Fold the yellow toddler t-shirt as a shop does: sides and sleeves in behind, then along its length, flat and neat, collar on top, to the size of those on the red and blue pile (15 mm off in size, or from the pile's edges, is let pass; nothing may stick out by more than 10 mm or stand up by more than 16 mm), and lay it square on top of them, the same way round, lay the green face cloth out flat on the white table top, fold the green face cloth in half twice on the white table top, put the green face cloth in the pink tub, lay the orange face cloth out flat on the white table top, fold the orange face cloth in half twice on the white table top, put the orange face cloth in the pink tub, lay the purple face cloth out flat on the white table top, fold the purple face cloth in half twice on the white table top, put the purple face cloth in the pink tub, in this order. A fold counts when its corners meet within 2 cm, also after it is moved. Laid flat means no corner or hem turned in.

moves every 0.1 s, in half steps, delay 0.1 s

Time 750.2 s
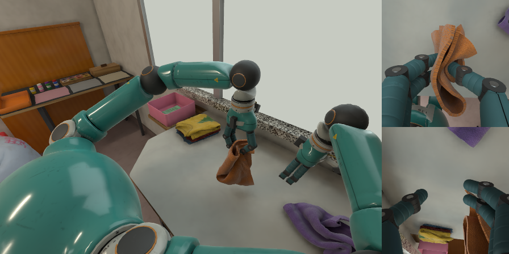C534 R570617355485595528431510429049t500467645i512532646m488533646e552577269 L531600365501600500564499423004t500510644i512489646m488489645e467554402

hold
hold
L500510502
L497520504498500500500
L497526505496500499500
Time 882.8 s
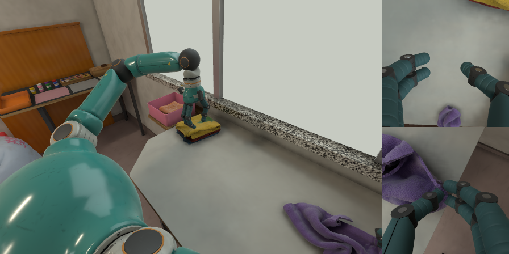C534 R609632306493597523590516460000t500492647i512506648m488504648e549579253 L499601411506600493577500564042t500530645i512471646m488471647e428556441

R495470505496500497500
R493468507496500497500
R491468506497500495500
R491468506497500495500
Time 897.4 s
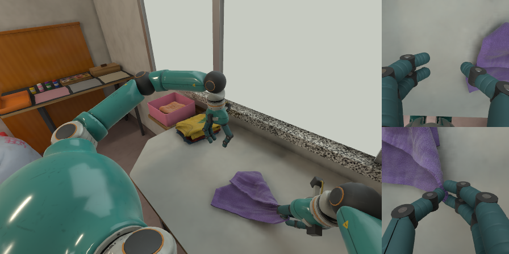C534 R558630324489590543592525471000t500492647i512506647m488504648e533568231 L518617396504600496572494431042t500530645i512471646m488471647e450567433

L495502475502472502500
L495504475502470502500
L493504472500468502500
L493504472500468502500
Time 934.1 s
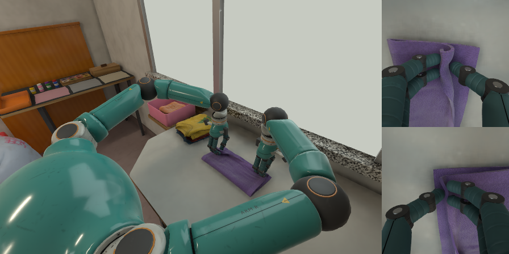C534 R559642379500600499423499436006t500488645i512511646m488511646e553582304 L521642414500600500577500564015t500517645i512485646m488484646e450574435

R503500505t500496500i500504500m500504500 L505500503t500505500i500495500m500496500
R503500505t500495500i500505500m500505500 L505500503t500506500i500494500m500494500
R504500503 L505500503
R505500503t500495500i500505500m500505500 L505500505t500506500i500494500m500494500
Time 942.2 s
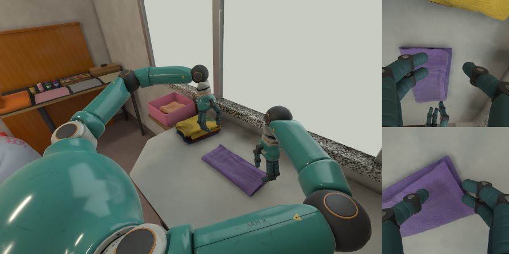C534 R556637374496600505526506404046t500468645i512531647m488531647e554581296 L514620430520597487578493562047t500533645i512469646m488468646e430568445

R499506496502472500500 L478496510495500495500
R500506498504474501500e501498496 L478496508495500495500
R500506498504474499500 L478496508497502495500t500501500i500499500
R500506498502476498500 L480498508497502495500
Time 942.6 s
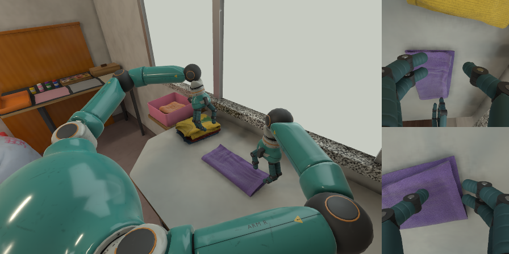C534 R556638373495600506546508412046t500468645i512531647m488531647e555582295 L510619431524596484578491562048t500533645i512468646m488468646e423568448

R500508498502478500500 L482498509497500495500
R500508500502480500500 L482498507497500495500
R500506500502484500500 L485498505
hold
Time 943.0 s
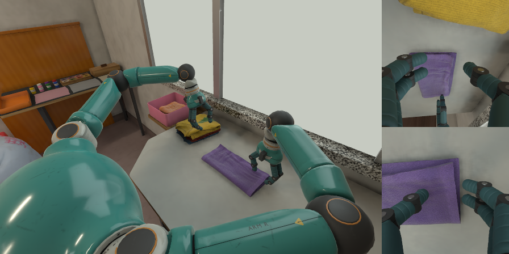C534 R556640373494600506560509420046t500468645i512531647m488531647e555583294 L506619433527595482578490562049t500534645i512467646m488468646e417569450

R500500500500498500500 L498500502
hold
hold
R500506500
R500512500
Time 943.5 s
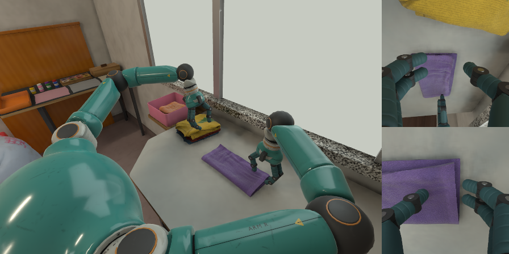C534 R556640373494600506562509422046t500468645i512531647m488531647e555583294 L505619433527595482578490562049t500534645i512467646m488468646e416569450

R500516500
R500518500
R500518500
R500514500
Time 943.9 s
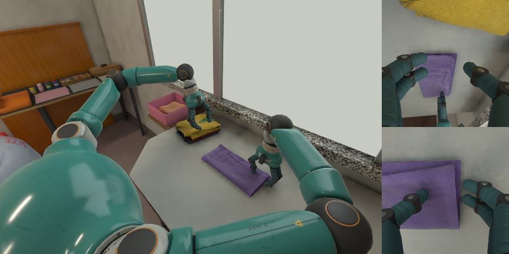C534 R556643373494600506562509422046t500468645i512531647m488531647e555584294 L505619433527595482578490562049t500534645i512467646m488468646e416569450

hold
R500502500
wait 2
R498500502t500502500i500498500m500498500
R497500504t500505499i500495499m500496499
R497500505t500505500i500494500m500495500
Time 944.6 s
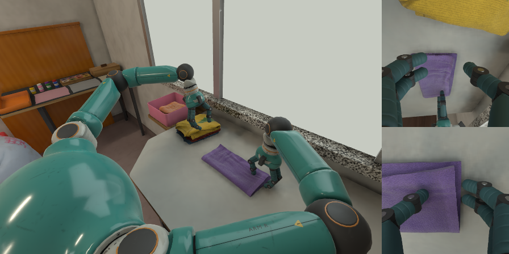C534 R555645373494600506562509422046t500468645i512531647m488531647e555585294 L505619433527595482578490562049t500534645i512467646m488468646e416569450

R497500505t500505500i500494500m500495500
R497500505t500504500i500495500m500496500
R495500505t500504500i500494500m500495500
R495500505t500504500i500495500m500495500
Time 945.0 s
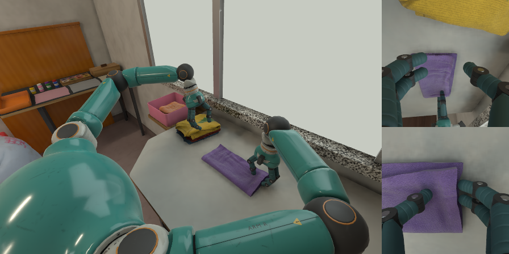C534 R555645374494600506562509422034t500474645i512524647m488526647e555585295 L505619433527595482578490562049t500534645i512467646m488468646e416569450

R495500505t500504500i500495500m500495500
R497500505t500504500i500495500m500495500
R497500505t500504500i500494500m500495500
R497500505t500504500m500495500
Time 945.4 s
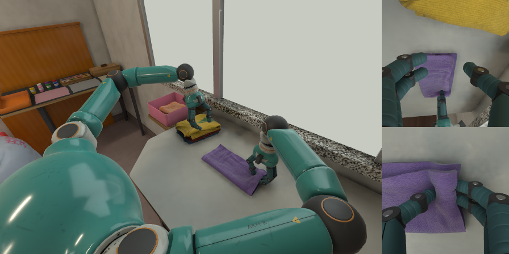C534 R554645375494600506562509422024t500479645i512519647m488520647e555585296 L505619433527595482578490562049t500534645i512467646m488468646e416569450

R497500504t500504501m500495500
R498500502t500504501
Rt500503499i500496499m500497499
Rt500508497i500491498m500493498
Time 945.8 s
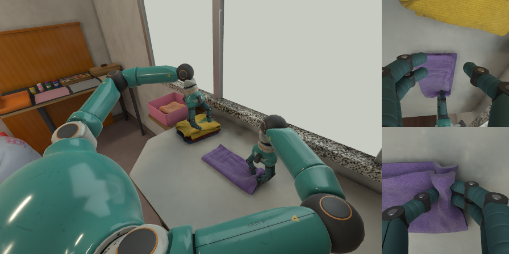C534 R553645376494600506562509422015t500483646i512515647m488515647e555585297 L505619433527595482578490562049t500534645i512467646m488468646e416569450

Rt500511495i500489496m500491497
R500502502
Ri500493497m500494498
hold
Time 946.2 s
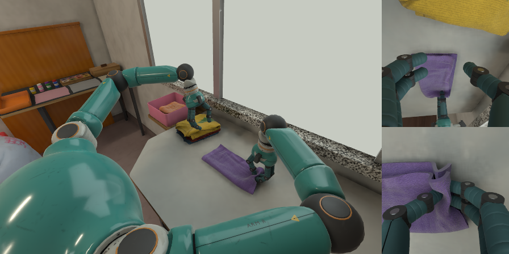C534 R553645376494600506562509422005t500488644i512509646m488510645e554586297 L505619433527595482578490562049t500534645i512467646m488468646e416569450

hold
R500500500
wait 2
R500492500
R498484502498500498500
R497480504
R497478505498500500500
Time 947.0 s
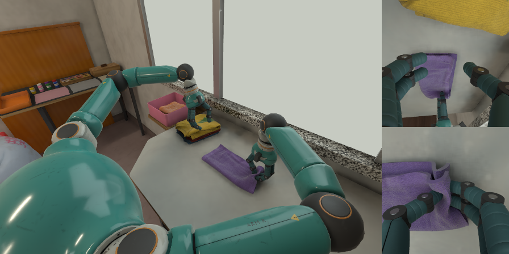C534 R553643376494600506562508422005t500488644i512509645m488510645e554585297 L505619433527595482578490562049t500534645i512467646m488468646e416569450

R497476505498500500500
R495476507496500497500
R492476509
R491476513498500498500
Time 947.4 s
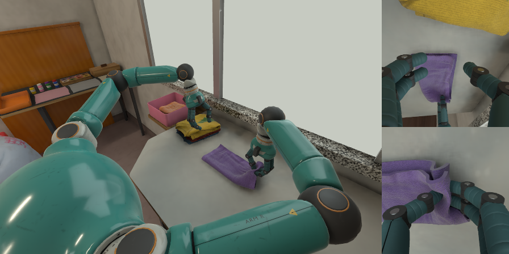C534 R552638377496600504562506422005t500488644i512509645m488510645e554582300 L505619433527595482578490562049t500534645i512467646m488468646e416569450

R491474515496500497500
R489472516
R486474520496498497500
R484476521496500497500
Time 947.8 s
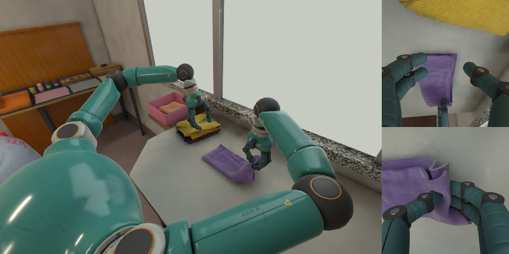C534 R550632380497600502562503421005t500488644i512509645m488510645e552580304 L505619433527595482578490562049t500534645i512467646m488468646e416569450

R481478523496500497500
R481480523
R483484525498500500500
R480486529
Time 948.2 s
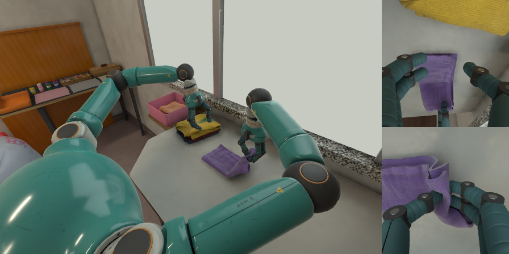C534 R546627385499600500562500422005t500488644i512509645m488510645e550577310 L505619433527595482578490562049t500534645i512467646m488468646e416569450

R480488529
R480490529
R480494529
R480498527
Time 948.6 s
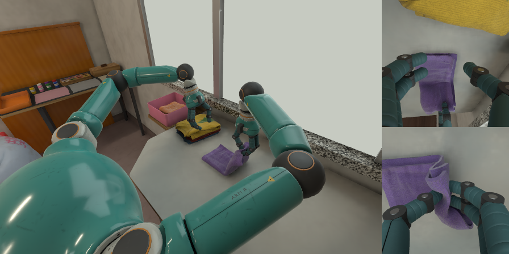C534 R542625391499600499562500422005t500488644i512509645m488510645e547576317 L505619433527595482578490562049t500534645i512467646m488468646e416569450

R481508525e489494522
R483514523e488498520
R484516521
R484518521
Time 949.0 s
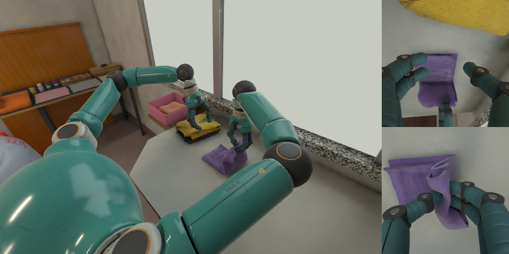C534 R538626397499600499562500422005t500488644i512509645m488510645e544575323 L505619433527595482578490562049t500534645i512467646m488468646e416569450

R486520518
R486516518
R489516516
R489516514
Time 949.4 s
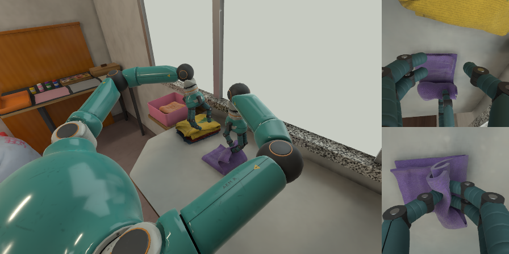C534 R534630401499600499562500422005t500488644i512509645m488510645e542577327 L505619433527595482578490562049t500534645i512467646m488468646e416569450

R492514511
R492512509
R495506505
hold
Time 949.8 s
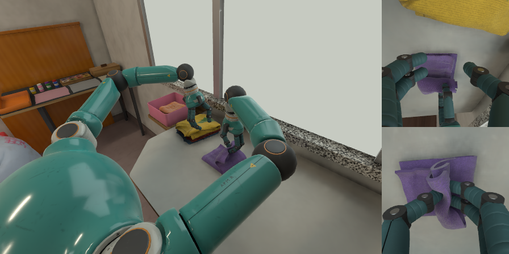C534 R532633404499600499562500422005t500488644i512509645m488510645e541579329 L505619433527595482578490562049t500534645i512467646m488468646e416569450

hold
hold
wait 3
R497500504
R495502507
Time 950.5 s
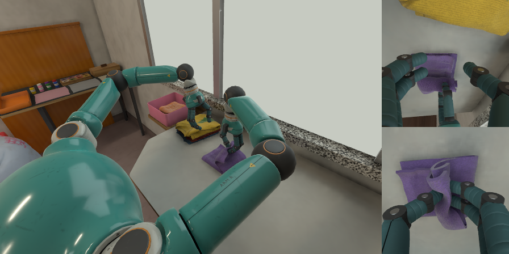C534 R532633404499600500562500422005t500488644i512509645m488510645e541579329 L505619433527595482578490562049t500534645i512467646m488468646e416569450

R492502509
R492504511
R492504511
R490506508
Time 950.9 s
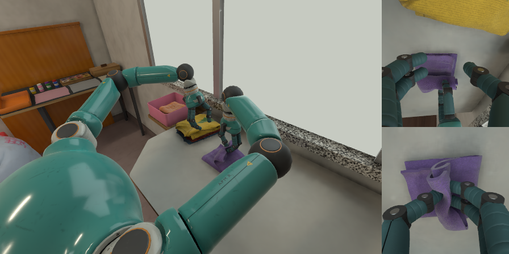C534 R530634406500600499562500422005t500488644i512509645m488510645e539579331 L505619433527595482578490562049t500534645i512467646m488468646e416569450

R492510509
R493514507
R493514507
R495512507
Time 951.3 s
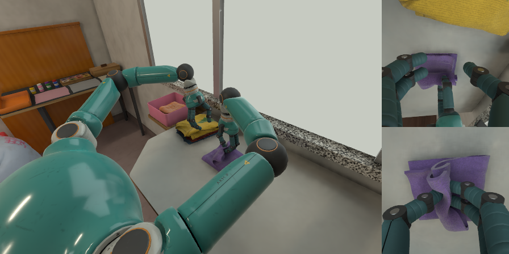C534 R528636407500600499562500422005t500488644i512509645m488510645e538580333 L505619433527595482578490562049t500534645i512467646m488468646e416569450

R497512505
R495512505
R495510503
R497508504
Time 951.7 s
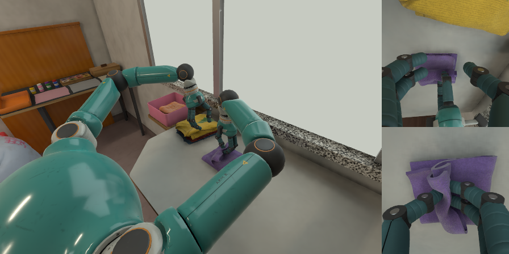C534 R527638409499600499562500422005t500488644i512509645m488510645e537582334 L505619433527595482578490562049t500534645i512467646m488468646e416569450

hold
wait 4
R500502500
R500504502
R500506502
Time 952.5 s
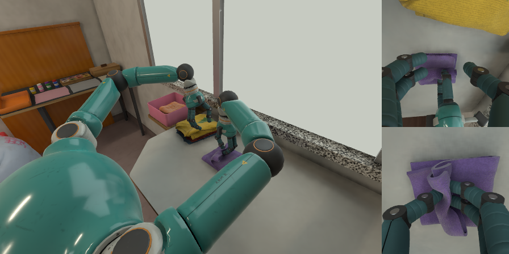C534 R527639409500600500562500422005t500488644i512509645m488510645e537582335 L505619433527595482578490562049t500534645i512467646m488468646e416569450

R498504502
R498502502t500504499i500497499m500498499
R497502504t500498501i500504501m500504501
R497500505t500492502i500509501m500508501
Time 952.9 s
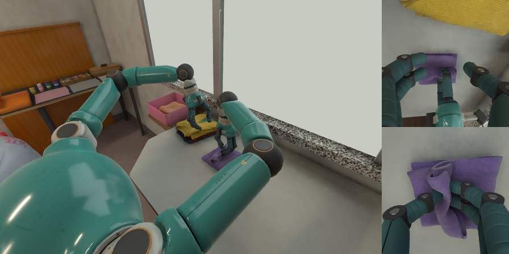C534 R527640409500600500562500422005t500488644i512509646m488510645e537583335 L505619433527595482578490562049t500534645i512467646m488468646e416569450

R495500505t500493502m500507501
R495500505t500489501i500512501m500509501
R497500505t500496500i500506500m500504500
R497500505t500494500i500507500m500507500
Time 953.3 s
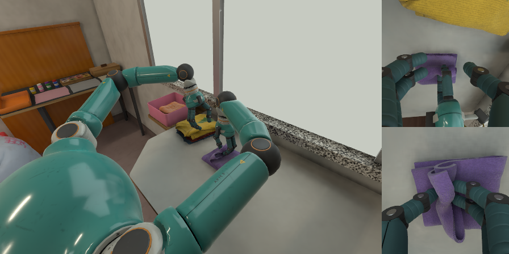C534 R526640410500600500562500422021t500480646i512518647m488518646e536583336 L505619433527595482578490562049t500534645i512467646m488468646e416569450

R495500505t500498500i500503500m500504500
R495500505t500494500i500505500m500507500
R497500505t500497500m500504500
R497500505t500494500i500506500m500506500
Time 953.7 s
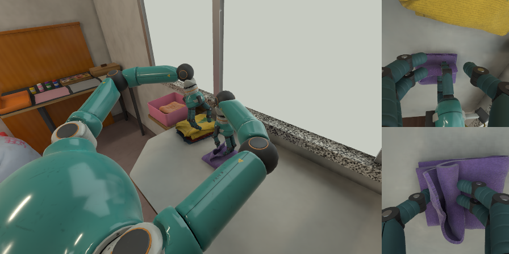C534 R525640412500600499562500422032t500475646i512524647m488524646e535583337 L505619433527595482578490562049t500534645i512467646m488468646e416569450

R497500505t500497500i500504500m500504500
R495500505t500494500i500506500m500506500
R495500505t500497500i500503500m500504500
R497500505t500494500i500506500m500506500
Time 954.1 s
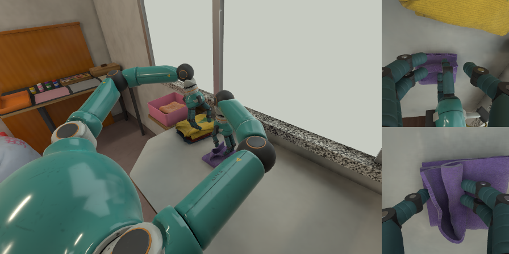C534 R524640413500600499562500422043t500469646i512530647m488529646e534583338 L505619433527595482578490562049t500534645i512467646m488468646e416569450

R497500505t500497500i500503500m500504500
R497500505t500494500i500506500m500507500
R497500505t500497500i500503500m500504500
R495500505t500494500i500506500m500507500
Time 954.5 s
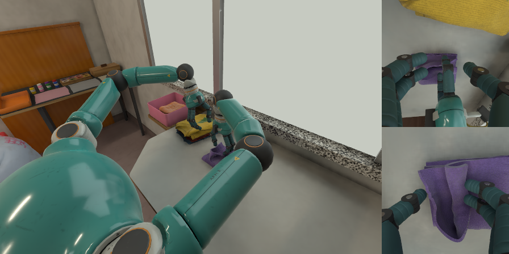C534 R523640414500600500562500422053t500464646i512535647m488534646e533583340 L505619433527595482578490562049t500534645i512467646m488468646e416569450

R495500503i500505500m500505500
hold
hold
hold
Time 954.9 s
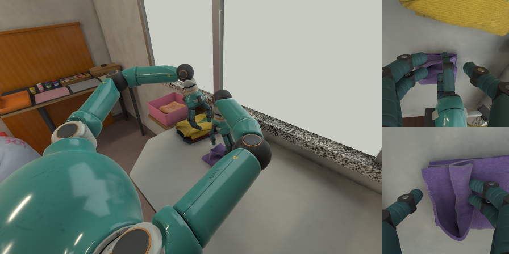C534 R523640415500600500562500422065t500459646i512541647m488540646e532583340 L505619433527595482578490562049t500534645i512467646m488468646e416569450

Rt500499500
hold
R500496500
R500492500
R502486500
R502484498
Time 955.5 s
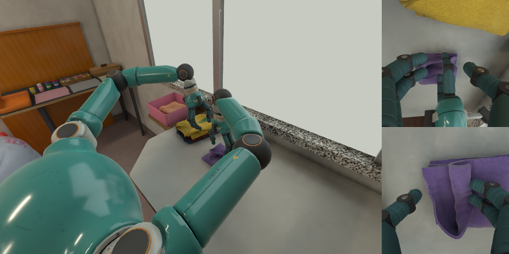C534 R523639415500600500562500422066t500458646i512541647m488541646e532582340 L505619433527595482578490562049t500534645i512467646m488468646e416569450

R502484498
R500484498
R500486498
R500488500
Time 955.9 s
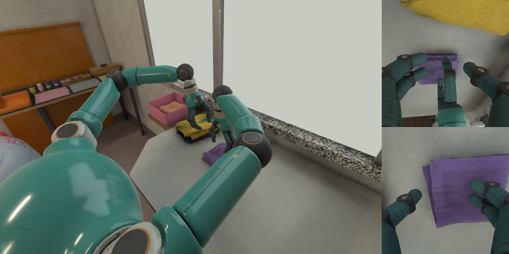C534 R523635414500600500562500422066t500458646i512541647m488541646e532581340 L505619433527595482578490562049t500534645i512467646m488468646e416569450

R500494500
R500498500
hold
hold
R499500504t500502500i500498500m500498500 L498498502500506498500m500499500
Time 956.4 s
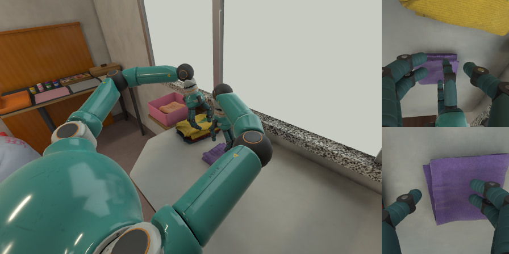C534 R523634414500600500562500422066t500458646i512541647m488541646e532580340 L505619433527595482578490562049t500534645i512467646m488468646e416569450

R500500508t500506499i500495500m500495500 L495498505502512498500t500501500i500499500
R500500512t500501500i500499500m500499500 L493498507506518499500
R497502514t500505500i500496500m500496500 L492496509506520499500m500499500
R499502514t500503500i500497500m500497500 L492494509506522499500t500501500
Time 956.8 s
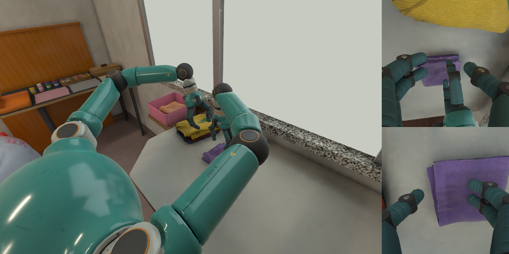C534 R523634416500600500562500422060t500461645i512538647m488538646e531580341 L504618434526595482584487553050t500534645i512467646m488467646e415569450

R499502514 L492494511509524498500t500501500i500499500m500499500
R499500514t500503500i500497500m500497500 L492494511509526498500m500499500
R497502516m500499500 L490496508509526498500t500501500i500499500m500499500
R497502516t500506499i500496499m500496499 L490496508508524500500m500499500
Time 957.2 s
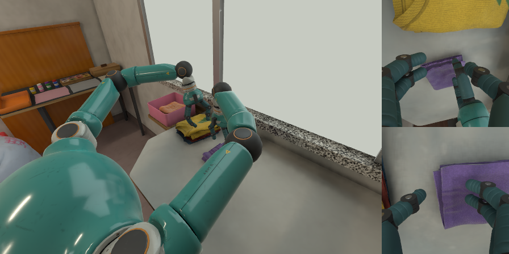C534 R523634419500600499562500422053t500465645i512535647m488535646e528580344 L502617436524596483592484536052t500535645i512466646m488466646e415569450

R499504514t500505500i500495500m500493500 L490494510508524500500t500501500i500499500m500499500
R499506514t500505500i500495500m500490500 L492494509507524497500
R497510514t500504500i500492500 L493496507507522497500
R496512511t500504500i500495500m500496500 L493496507506518499500
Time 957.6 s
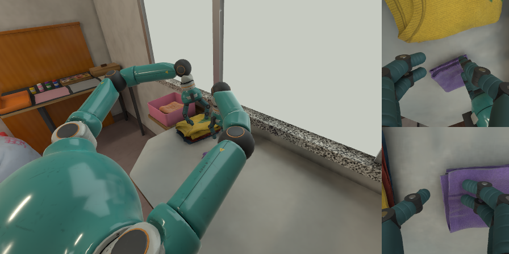C534 R522635422500600499562500422041t500471645i512530646m488528646e524581347 L500616438522596484597481518053t500536645i512466646m488465646e414569450

R498514508t500504500i500495500m500496500 L495496505504514501500
R499516504t500504500i500495500m500496500 L497498504502508500500
R502514502t500501500i500499500m500500501
R502514502t500504499i500497499m500497499
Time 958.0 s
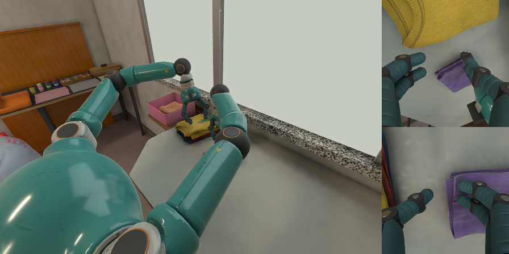C534 R522639424500600499562500422031t500475645i512524646m488523646e522582349 L499615439521597485598481509053t500536645i512465646m488465646e413569450

R500514500t500503500i500498500m500498500
R500512500i500498500
R500508500t500505499i500495499m500495499
Rt500501500i500499500m500499500
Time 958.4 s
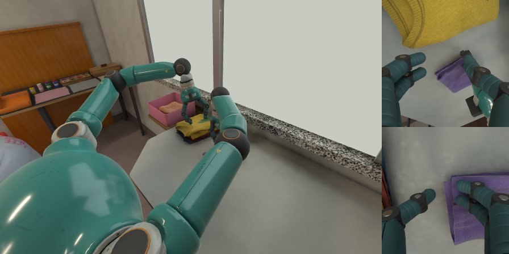C534 R522641424500600499562500422026t500478645i512522646m488521646e522584349 L499615439521597485598481509053t500536645i512465646m488465646e413569450

R500502500t500505499i500497499m500496499
Rt500498501i500501501m500502501
R500498500t500497501i500502501
R500486502m500503501
R500472502i500503501m500504501
R498466502500502500500i500502500m500502500
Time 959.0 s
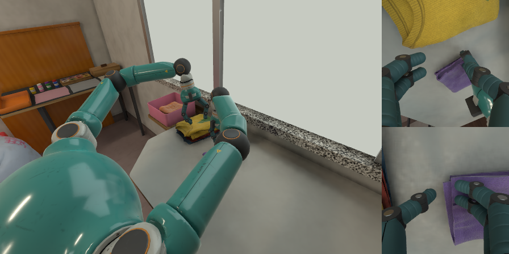C534 R522640424500600500562500422026t500478645i512521646m488521647e521584349 L499615439521597485598481509053t500536645i512465646m488465646e413569450

R500466498500504502500t500498500
R505470493502510502500
R513472484504516503500t500498500i500501500m500501500
R522472472505518503500
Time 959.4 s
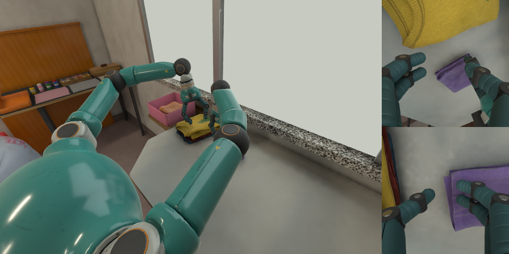C534 R522633424499600500559501419029t500476645i512523647m488523647e522580349 L499615439521597485598481509053t500536645i512465646m488465646e413569450

R528472461505520503500t500498500i500502500m500502500
R537476448505522503500
R545476440505522505500t500498500i500503500m500503500
R552478433505524505500t500498500m500502500
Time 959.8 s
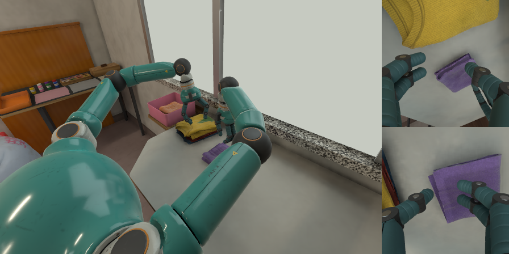C534 R528627416497600505546506411033t500475645i512524647m488524647e533577338 L499615439521597485598481509053t500536645i512465646m488465646e413569450

R553480429505524505500t500498500i500503500m500503500
R551482427505524505500t500498500
R549482430503524505500t500498500i500502500m500502500
R545486438503526505500
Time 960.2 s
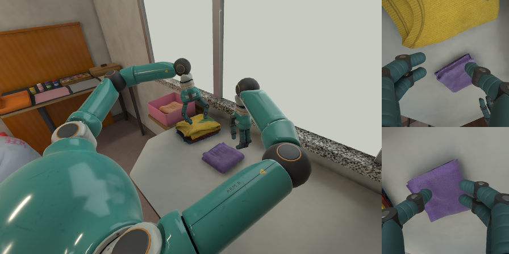C534 R540623401495599511529512405038t500472646i512527647m488527647e546576320 L499615439521597485598481509053t500536645i512465646m488465646e413569450

R537488446505528505500t500498500i500502500m500502500
R530490451503530507500i500501500m500501500
R525492454502532511500t500498500i500502500m500502500
R525492458502532511500i500501500m500501500
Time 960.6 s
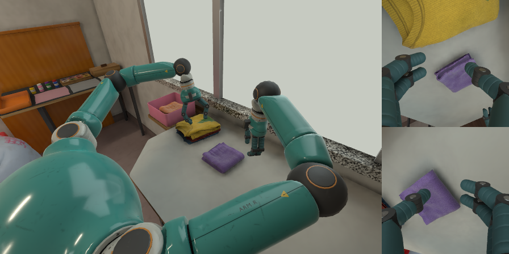C534 R548620388494599515507515401041t500470646i512529647m488529647e551576306 L499615439521597485598481509053t500536645i512465646m488465646e413569450

R523492458502530511500i500502500m500502500e508494449
R519492457502530511500t500499500i500501500m500501500e506492448 Le498492498
R518492459502530509500t500499500i500501500m500501500
R516492462502530509500i500501500m500501500
